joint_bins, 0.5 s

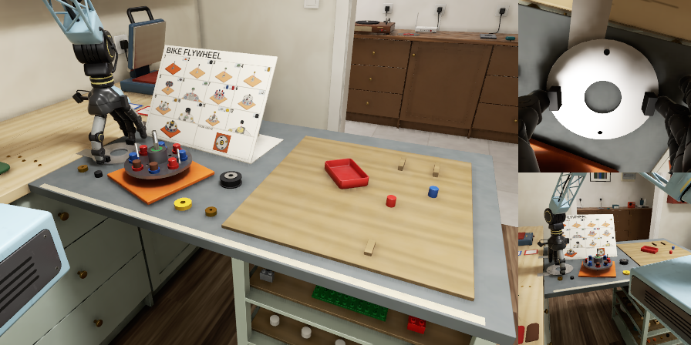R joints -22 54 -1 85 1 40 21, 779 278 31, 2 0 -100, 100 0 2, 129, tips 0 -79 176, 30 95 176, 0 73 179, -30 94 176. Torso joints 549. Camera -69 -413 474, 84 25 -48, 28 -96 -2

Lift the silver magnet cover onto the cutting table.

128 128 128 128 127 127 127 250 128 116 127 128 141 121 128 143 126 128 142 121 128
